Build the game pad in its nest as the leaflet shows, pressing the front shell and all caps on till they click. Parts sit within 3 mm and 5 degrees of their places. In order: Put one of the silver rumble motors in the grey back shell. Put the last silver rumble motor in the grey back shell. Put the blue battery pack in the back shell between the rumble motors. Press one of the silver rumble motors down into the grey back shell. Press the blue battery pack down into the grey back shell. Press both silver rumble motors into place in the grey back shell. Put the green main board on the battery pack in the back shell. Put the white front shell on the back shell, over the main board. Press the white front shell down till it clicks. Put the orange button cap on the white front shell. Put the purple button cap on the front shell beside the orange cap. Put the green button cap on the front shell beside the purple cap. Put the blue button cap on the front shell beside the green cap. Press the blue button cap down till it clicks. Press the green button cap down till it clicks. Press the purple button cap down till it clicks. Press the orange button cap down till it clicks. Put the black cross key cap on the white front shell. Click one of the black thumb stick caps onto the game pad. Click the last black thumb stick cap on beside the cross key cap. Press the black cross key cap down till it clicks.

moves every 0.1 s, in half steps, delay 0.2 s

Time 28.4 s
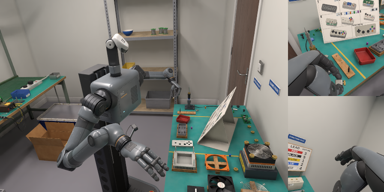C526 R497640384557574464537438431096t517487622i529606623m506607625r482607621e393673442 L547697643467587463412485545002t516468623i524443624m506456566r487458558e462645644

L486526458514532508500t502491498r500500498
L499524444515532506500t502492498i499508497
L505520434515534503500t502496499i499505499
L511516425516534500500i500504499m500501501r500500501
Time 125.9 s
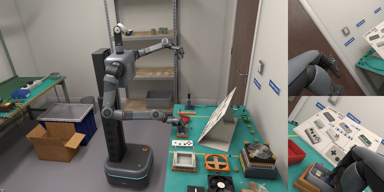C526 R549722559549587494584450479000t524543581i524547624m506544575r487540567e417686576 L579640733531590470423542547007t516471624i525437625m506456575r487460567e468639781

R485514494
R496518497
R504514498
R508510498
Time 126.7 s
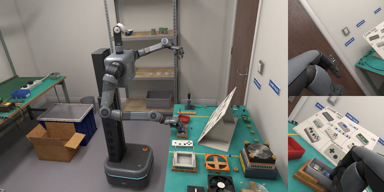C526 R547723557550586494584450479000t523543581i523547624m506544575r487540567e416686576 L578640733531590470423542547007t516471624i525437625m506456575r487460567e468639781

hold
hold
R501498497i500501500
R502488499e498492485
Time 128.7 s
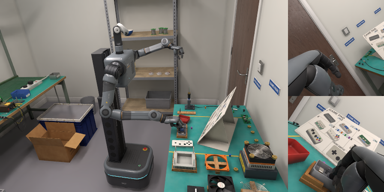C526 R547723561550586494584450479000t523544581i524548624m506544575r487540567e416687578 L578640733531590470423542547007t516471624i525437625m506456575r487460567e468639781

R512494455i500499500
R506508478 L498500501
R503518496
R501528502
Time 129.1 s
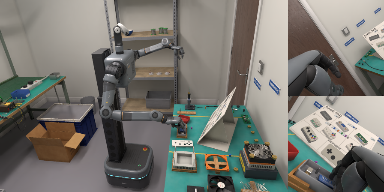C526 R549721553550587494584450479000t523544581i523547624m506544575r487540567e418685572 L579640733531590470423542547007t516471624i525437625m506456575r487460567e468639781

R498524501
hold
Ri500499500
R502518499
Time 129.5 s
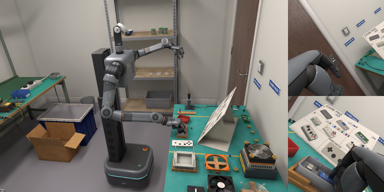C526 R549724553551586493584449479000t523544581i524549624m506544575r487540567e419685574 L578640733531590470423542547007t516471624i525437625m506456575r487460567e468639781

Ri500498499
R500506500i500497499 L502500499
R497488499
R491480500
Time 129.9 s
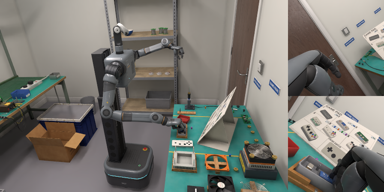C526 R549724553550586494584450479000t523544581i524549624m506544575r487540567e419685573 L578640733531590470423542547007t516471624i525437625m506456575r487460567e468639781

R481484503
R479496503i500499500 L500498500
R488508502
R498518501
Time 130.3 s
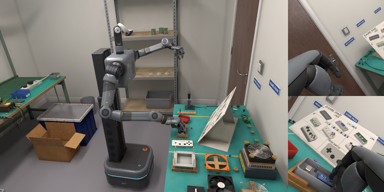C526 R547721554550587494584450479000t523544581i524547624m506544575r487540567e415684572 L579640733531590470423542547007t516471624i525437625m506456575r487460567e468639781

R502530499 L502502499
R502526499
hold
hold
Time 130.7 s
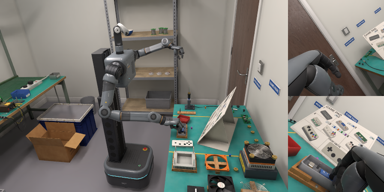C526 R546723554551586494584449479000t523544581i523547624m506544575r487540567e416685574 L579640733531590470423542547007t516471624i525437625m506456575r487460567e468639781

R502524499
hold
R500510500i500498499 L502500499
R500492500
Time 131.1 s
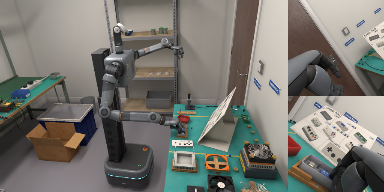C526 R546723554551586494583449479000t523544581i524548624m506544575r487540567e415685575 L578640733531590470423542547007t516471624i525437625m506456575r487460567e468639781

R514484513
R530486534i500499500
R528494535i500501500 L500500500
R513508520
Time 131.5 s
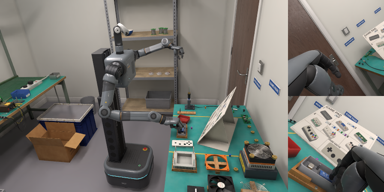C526 R548721556550587494584450479000t523543581i523547624m506544575r487540567e418686575 L579640733531590470423542547007t516471624i525437625m506456575r487460567e468639781

R502520504
R499528498
R499524498
R497520499
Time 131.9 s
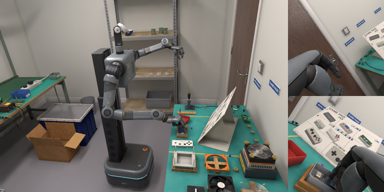C526 R551724560550586494584450479000t523543581i523547624m506544575r487540567e420688578 L578640733531590470423542547007t516471624i525437625m506456575r487460567e468639781

Ri500501500 L504502498
hold
hold
R499508498 L502500499
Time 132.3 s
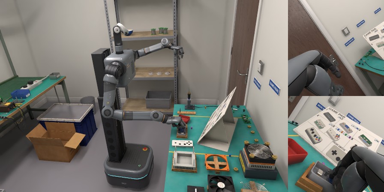C526 R551724560551586494584449479000t523544581i524548624m506544575r487540567e420688578 L578640733531590470423542547007t516471624i525437625m506456575r487460567e468639781

R499494498t501501500
R494484497
R484480493t500501500
R476486490
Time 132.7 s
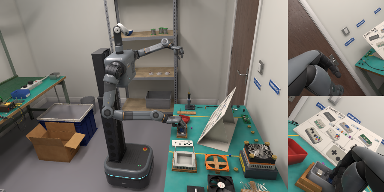C526 R550723559550587494584450479000t523544581i524548624m506544575r487540567e419687577 L579640733531590470423542547007t516471624i525437625m506456575r487460567e468639781

R474498489 L499498498
R482510492
R493518495
R501518497
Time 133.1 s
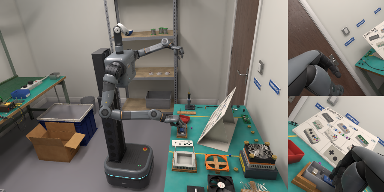C526 R546721558550587494584450479000t523544581i524548624m506544575r487540567e414685576 L578640733531590470423542547007t516471624i525437625m506456575r487460567e468639781

R506510499
R508510498
R511512499 L500502500
R510512497
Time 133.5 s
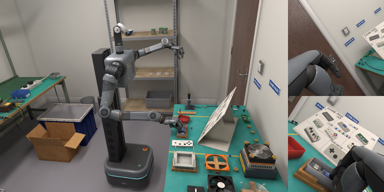C526 R546723557550586494584450479000t523544581i523547624m506544575r487540567e415686576 L578640733531590470423542547007t516471624i525437625m506456575r487460567e468639781

hold
hold
R502510499
R502498499
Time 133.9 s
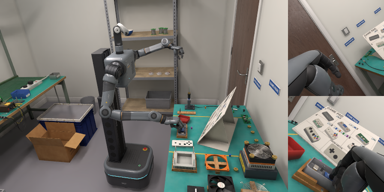C526 R547723557550586494584450479000t523544581i523547624m506544575r487540567e416686576 L578640733531590470423542547007t516471624i525437625m506456575r487460567e468639781

R503488501i500502501e497494486
R504486511
R503490521i500501500 L500498500
R498502517i500499500 L500498500
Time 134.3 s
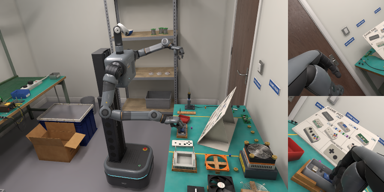C526 R548721558550587494584450479000t523544581i524549624m506544575r487540567e416685575 L579640733531590470423542547007t516471624i525437625m506456575r487460567e468639781

R499512507
R500524500
R502528499i500499500
R499524498
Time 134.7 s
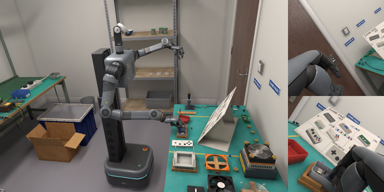C526 R548723560550586494584450479000t523544581i524548624m506544575r487540567e416687578 L579640733531590470423542547007t516471624i525437625m506456575r487460567e468639781

hold
Ri500498499
Ri500497499
R500518496
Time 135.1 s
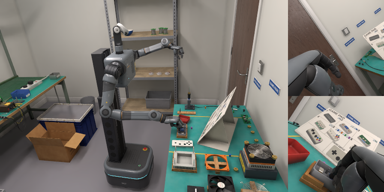C526 R547723561551586494583449480000t523544581i524548624m506544575r487540567e416687579 L578640734531590470423542547007t516471624i525437625m506456575r487460567e468639781

R500504496
R500486491i500497499
R508484468
R512488452
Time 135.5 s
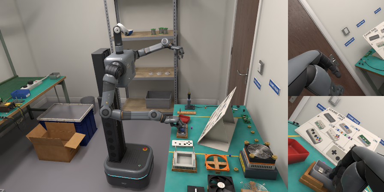C526 R547722560550587494584450479000t523544581i524548624m506544575r487540567e416686577 L579640733531590470423542547007t516471624i525437625m506456575r487460567e468639781

R509500463i500499500
R504512486
R503524501 L499500503
R501530502 L499502503
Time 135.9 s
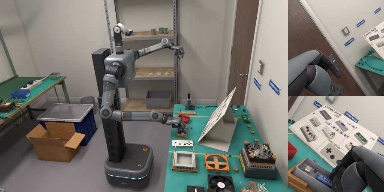C526 R549723553550587494584450479000t523544581i524547624m506544575r487540567e418685572 L579640733531590470423542547007t516471624i525437625m506456575r487460567e468639781

R498520501
R497520499
hold
hold
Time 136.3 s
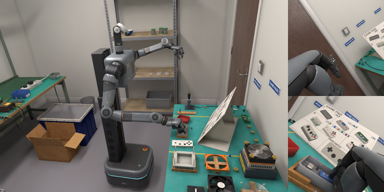C526 R549724553551586493584449479000t523544581i524549624m506544575r487540567e419686573 L578640733531590470423542547007t516471624i525437625m506456575r487460567e468639781

R500500500i500498499
R497484499
R488482502i500498499
R478486505i500500501
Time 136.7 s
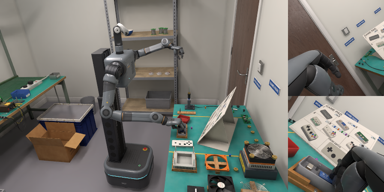C526 R549722553550587494584450479000t523544581i523547624m506544575r487540567e418685572 L579640733531590470423542547007t516471624i525437625m506456575r487460567e468639781

R481500503 L497498499
R491512500
R500524500i500499500
R502530499i500498499
